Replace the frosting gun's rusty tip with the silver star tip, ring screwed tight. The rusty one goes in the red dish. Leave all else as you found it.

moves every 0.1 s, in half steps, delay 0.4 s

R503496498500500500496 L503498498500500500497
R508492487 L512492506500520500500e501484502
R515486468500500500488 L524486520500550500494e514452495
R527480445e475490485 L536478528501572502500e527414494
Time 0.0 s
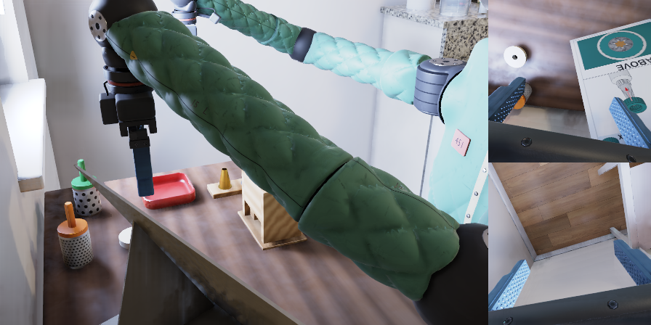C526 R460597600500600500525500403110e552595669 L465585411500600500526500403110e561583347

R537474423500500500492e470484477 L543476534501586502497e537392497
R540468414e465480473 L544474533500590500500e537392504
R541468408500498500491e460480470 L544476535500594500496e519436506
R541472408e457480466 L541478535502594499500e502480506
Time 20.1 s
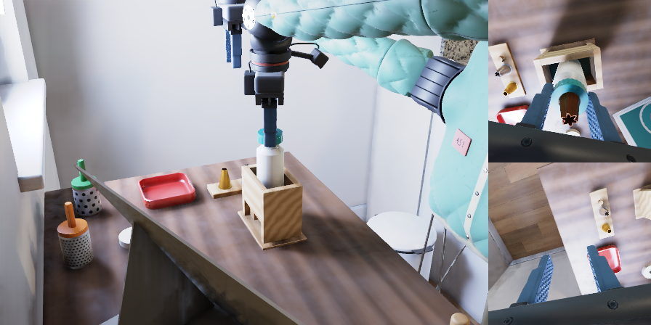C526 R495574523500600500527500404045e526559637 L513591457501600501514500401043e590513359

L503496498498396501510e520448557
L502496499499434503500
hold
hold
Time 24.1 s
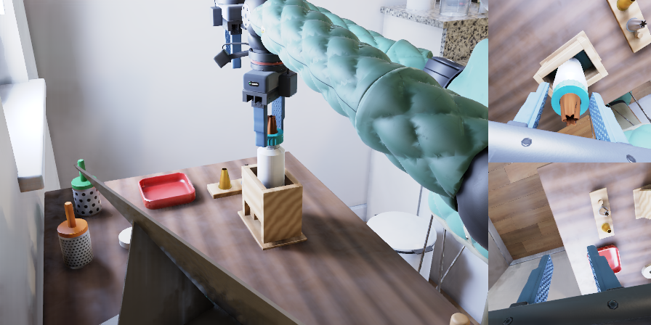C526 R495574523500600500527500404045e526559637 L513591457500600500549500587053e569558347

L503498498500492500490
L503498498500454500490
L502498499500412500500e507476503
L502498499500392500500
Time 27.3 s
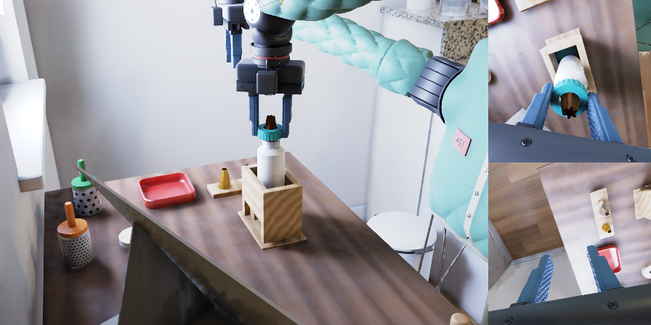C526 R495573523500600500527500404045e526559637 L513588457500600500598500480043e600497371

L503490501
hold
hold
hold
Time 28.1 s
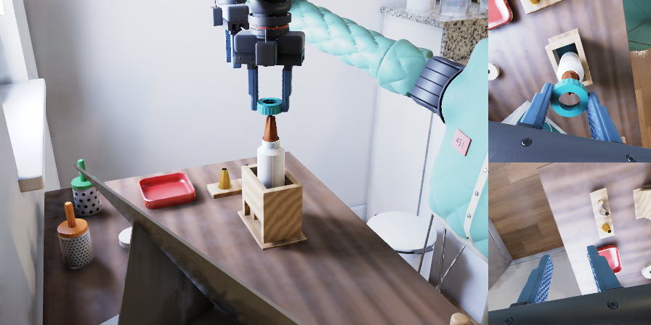C526 R495574522500600500527500404045e526559637 L513577457500600500598500480043e599502366

R529500405 L540494410e550524439
R531498396 L545492403e557530434
R532498398500500500497 L545494403e553538432
R532500398 L545494406e544564419
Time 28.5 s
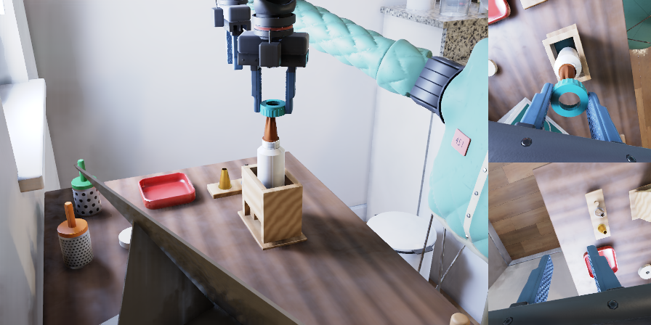C526 R497574516500600500527500404045e522556630 L516577451500600500598500480043e605504359

R530500399 L543494407e545570421
R529502398 L542496403e553560432
R530500399 L544494405e560550442
R531500401 L545492406e561550448
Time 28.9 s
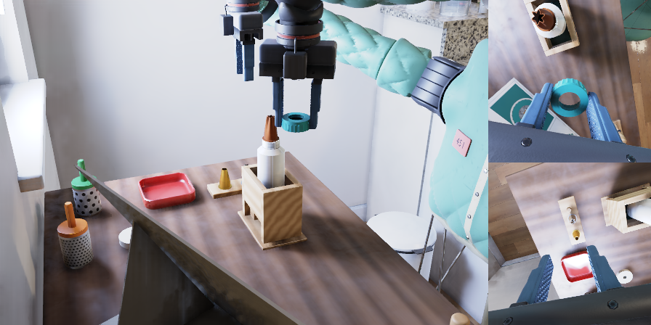C526 R503574494500600501528501404043e514550612 L525576430500600500598500480043e619513342

R530500409 L540492414
R524500425 L533494431e535556459
R515498451 L523496455e513554467
R507498478 L511496480e498534482
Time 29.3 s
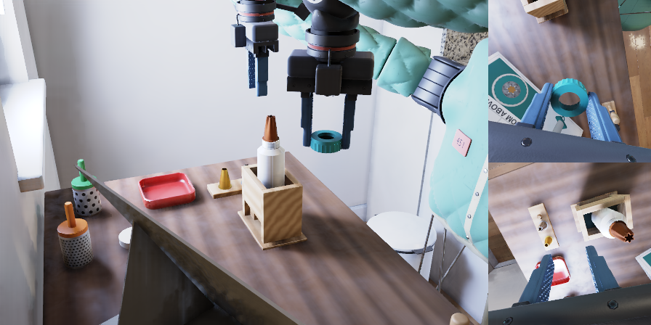C526 R509575472500600501528501404042e508545592 L534576409500600501598500480043e634525328

R502498496
hold
L502496503
hold
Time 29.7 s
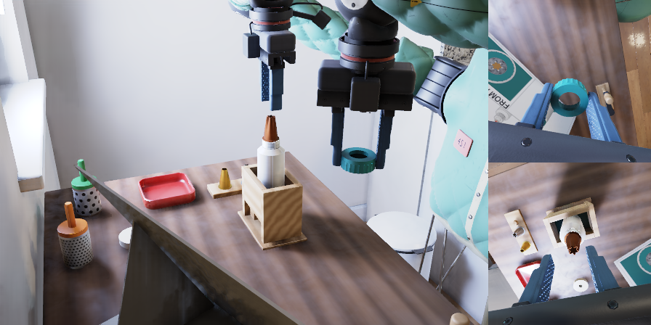C526 R514575457500600501528501404042e506543580 L540575395500600501598500480043e641535321

hold
R502498503
R500498507 L499498506
hold
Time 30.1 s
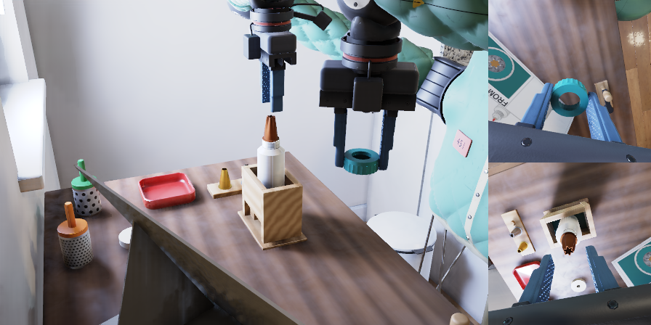C526 R514575457500600501528501404042e506543580 L540575395500600500598500480043e641535321

hold
R503498501
hold
R501506502500500500497e496504498
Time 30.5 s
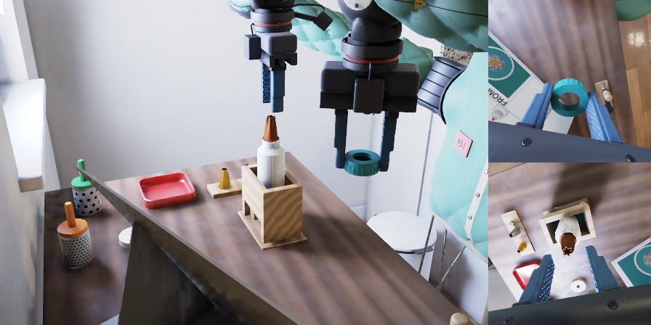C526 R513575457500600501528501404042e506543580 L540575395500600500598500480043e641535321

R501520504 L502496503
R502534506
R502544506
R501538504
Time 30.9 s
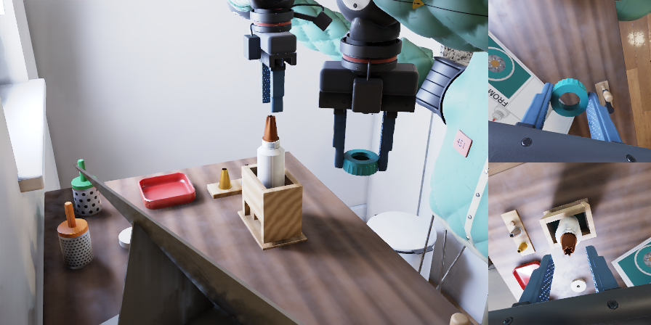C526 R513576456500600501528501404042e506543580 L540575395500600500598500480043e641535321

R501526502
R501514502
R502504503
R502500503
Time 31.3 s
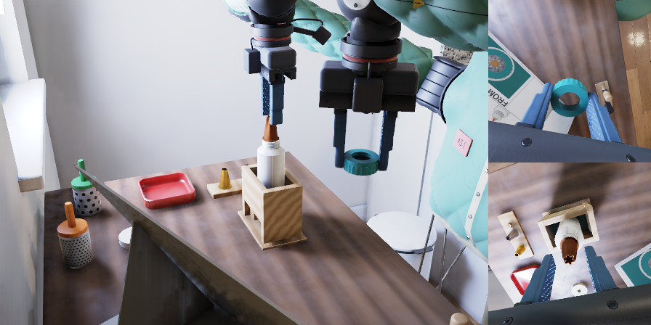C526 R513584457500600501528501404039e505547581 L540575395500600500598500480043e641535321

hold
R501498502498500501461
hold
hold
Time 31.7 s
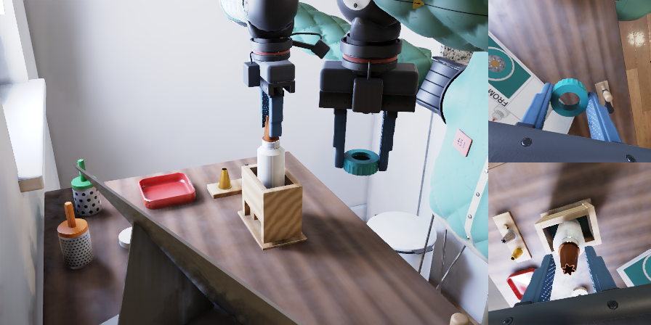C526 R513587457500600501528501404039e504548581 L540575395500600500598500480043e641535321

hold
hold
hold
R502490503
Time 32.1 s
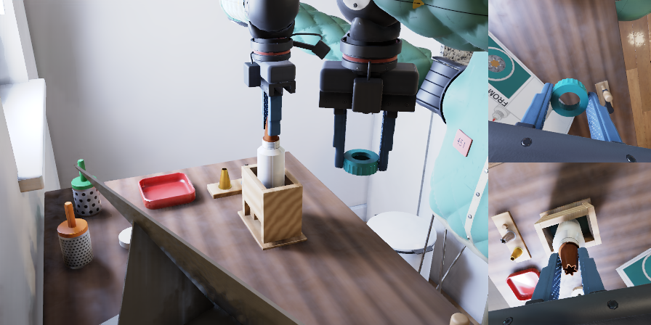C526 R513587457500600500528500404022e504548582 L540575395500600500598500480043e641535321

R502478503
R490466510
R470462520
R447474536e504506524
R426498548e501520536
R412514556e497534541
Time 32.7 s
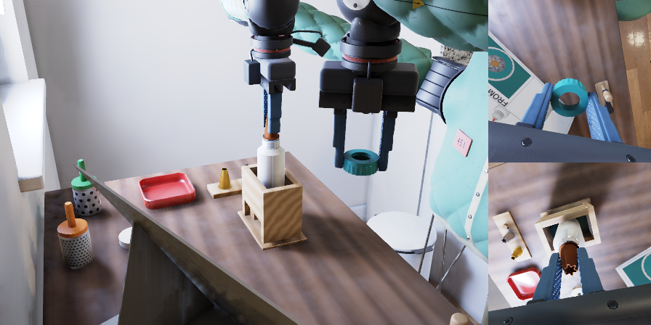C526 R513584457500600500528500404021e505547582 L540575395500600500598500480043e641535321

R406520557e496536537
R409522555e495536532
R413520553e495536528
R411524554e495534525
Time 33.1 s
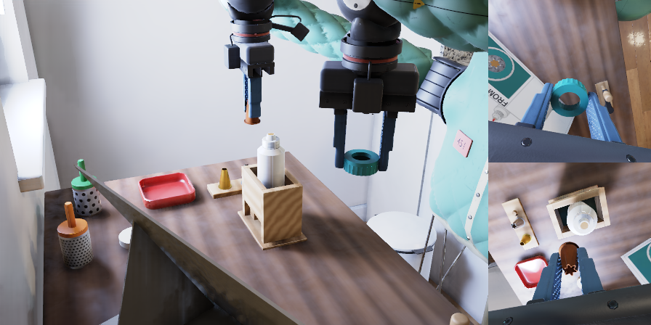C526 R500581465500600500528500404021e506550590 L540575395500600500598500480043e641535321

R412534556e496536522
R420546550e495538521
R430562543e492542513
R444576536e491548511
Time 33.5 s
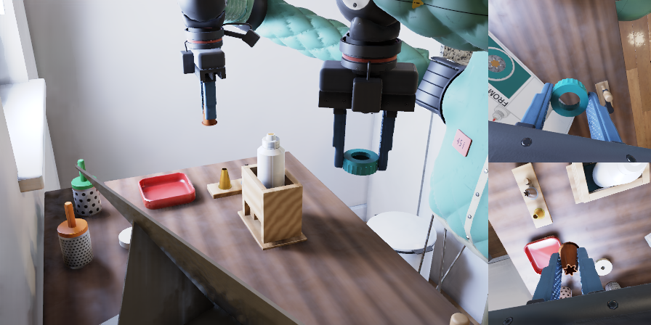C526 R480586476500600500528500404021e506556599 L540575395500600500598500480043e641535321

R460592527e490554510
R480584516e490548507
R491566508e491538501
R499540503e493526497
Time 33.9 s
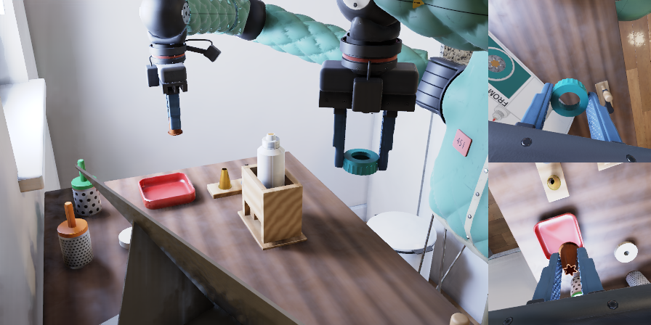C526 R463599486500600500528500404021e505565604 L540575395500600500598500480043e641536321

R502518503e493514490
hold
hold
hold
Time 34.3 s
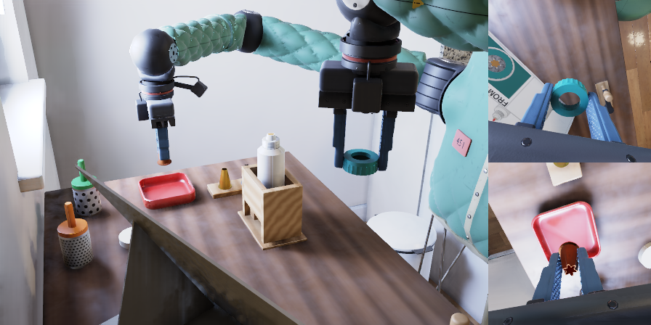C526 R458614489500600500528500404021e504571606 L540575395500600500598500480043e641535321

R501496502
hold
R501496502
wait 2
R502520503
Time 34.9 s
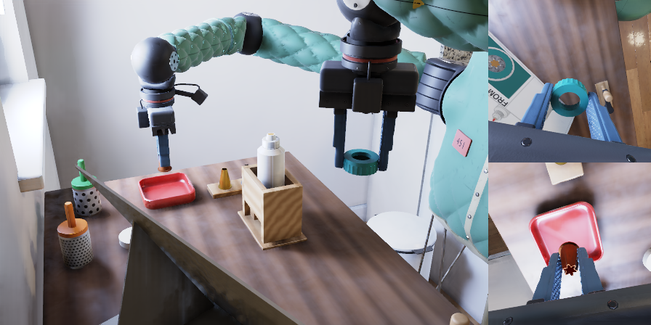C526 R458617489500600500528500404021e504572607 L540575395500600500598500480043e641535321

R502546503
R499560503
R499556503
R502542503e494522495
R504528502500500500521e495512493
hold
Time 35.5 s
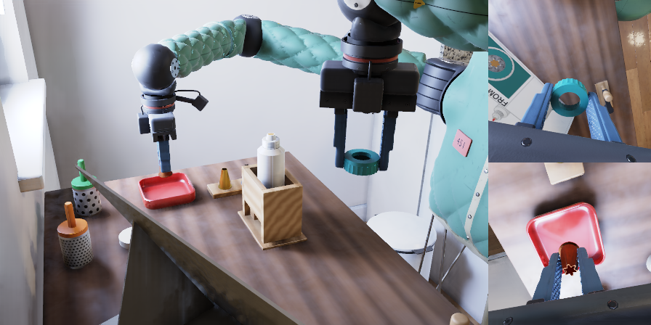C526 R458623489500600500528500404021e504576607 L540575395500600500598500480043e641535321

R501502502
hold
R501494502
R501476502
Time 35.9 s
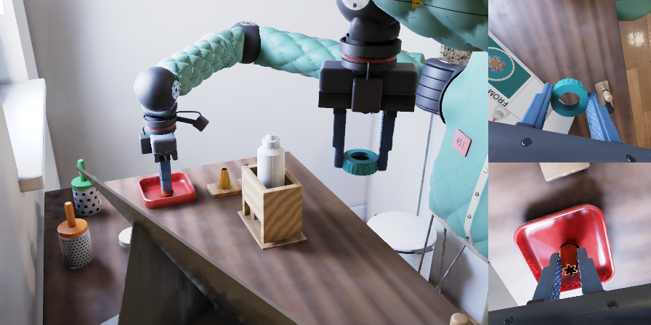C526 R458632489500600500528500404038e503579607 L540575395500600500598500480043e641536321

R502452503
R502422503
R507404503e503464491
R523400506e507458495
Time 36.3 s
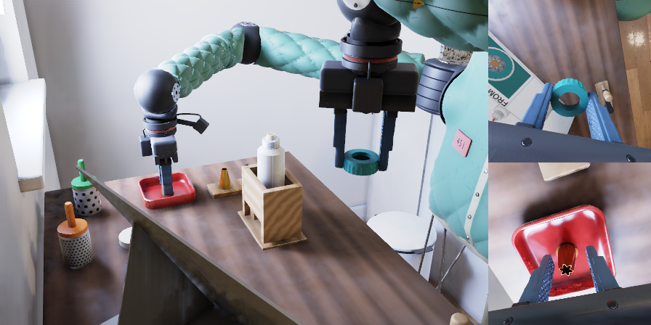C526 R458632489500600500528500404042e503578607 L540575395500600500598500480043e641536321

R543408509e509462503
R566430515e512474514
R586454519e515486526
R598476522e516494530
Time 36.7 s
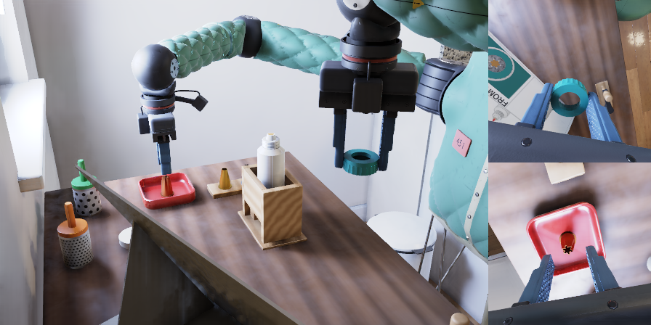C526 R459615489500600500528500404042e505570607 L540575395500600500598500480043e641535321

R604492521e515498529
R601510520e513504530
R598524520e512510528
R580548518e506524523
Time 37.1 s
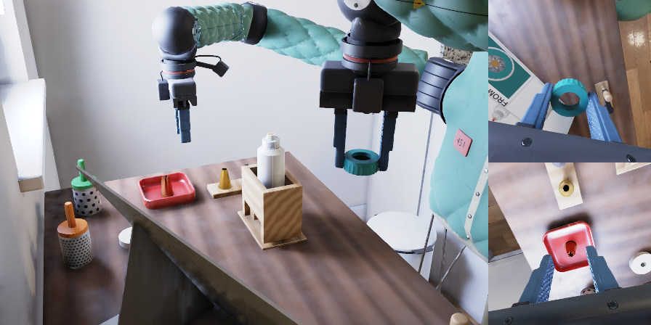C526 R474602492499600500528500404042e509565614 L540575395500600500598500480043e641535321

R560568512e500534517
R535566508e496532508
R516552506
R504526502
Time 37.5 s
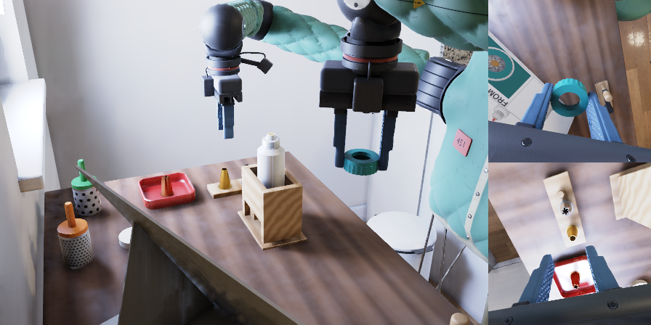C526 R493604496499600500528500404042e512565620 L540575395500600500598500480043e641535321

hold
hold
hold
R504514502500500500497
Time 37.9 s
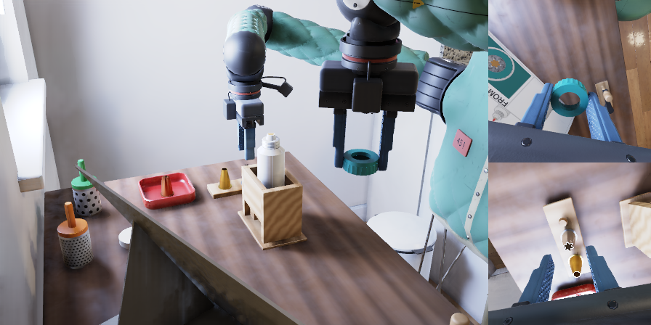C526 R501617497500600500528500404042e512570623 L540575395500600500598500480043e641535321

R505532504500500500496
R503542505
R501542504
R502534503
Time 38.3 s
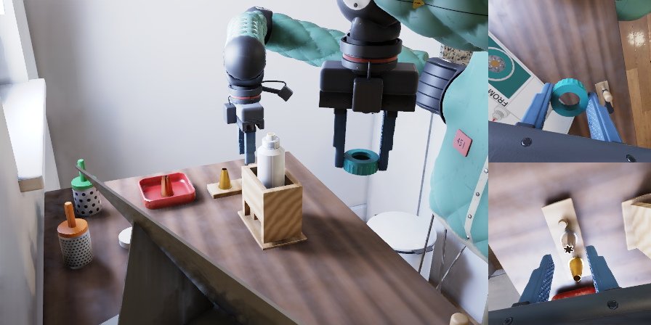C526 R502619497500600500528500404042e512572623 L540575395500600500598500480043e641535321

R502522503
hold
R501500502
R501498502500500500462
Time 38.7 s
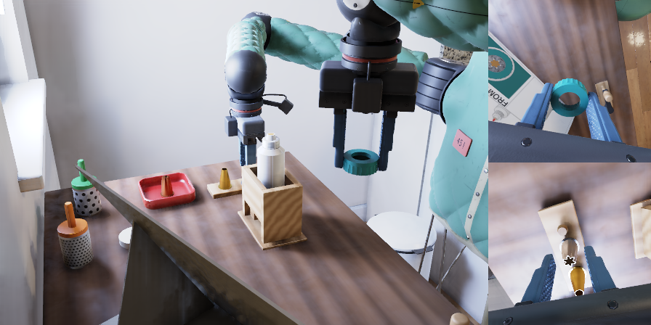C526 R502628498500600500528500404038e512576623 L540575395500600500598500480043e641535321

hold
hold
hold
hold
hold
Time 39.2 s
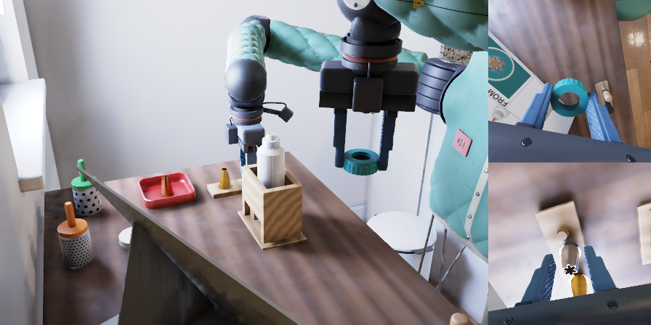C526 R502630498500600501528501404038e511577623 L540575395500600500598500480043e641535321

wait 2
R501496502
R501486502
R503470501e499486496
R503446501e502474496
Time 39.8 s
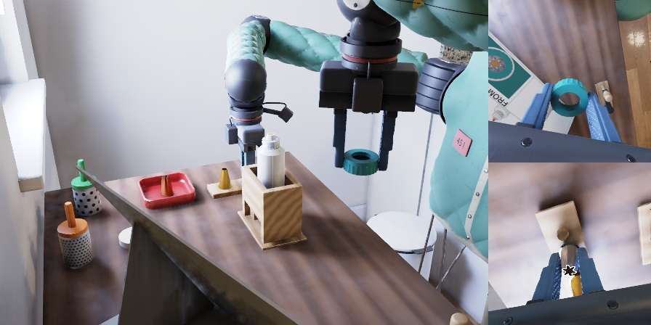C526 R502630498500600501528501404021e511577623 L540575395500600500598500480043e641535321

R501424502e503470493
R501408502e503468493
R501400502e504460492
R502394499e504454485
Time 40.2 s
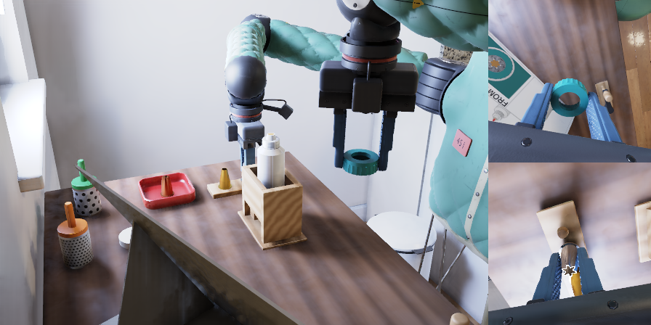C526 R502626498500600500528500404021e512573623 L540575395500600500598500480043e641535321

R504394495e502456482
R508398483e497454468
R511406466
R518420441
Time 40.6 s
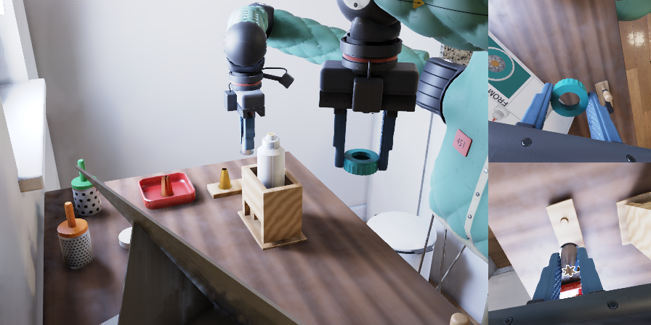C526 R502606498500600500528500404021e514564622 L540575395500600500598500480043e641535321

R524442423
R528466410
R529484405e474474406
R531498404e476478405
